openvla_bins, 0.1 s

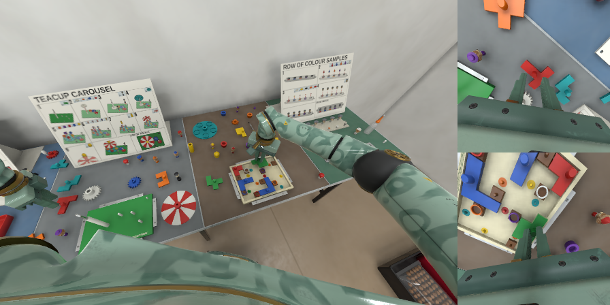R 131 25 653, 0 60 80, -88 -38 29, 11. L -617 169 534, -1 61 79, -66 -60 45, 28. Base. Camera 584, 0 -60 -80

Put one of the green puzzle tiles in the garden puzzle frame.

129 129 130 128 128 128 1 128 128 128 128 128 128 65 128 128 128
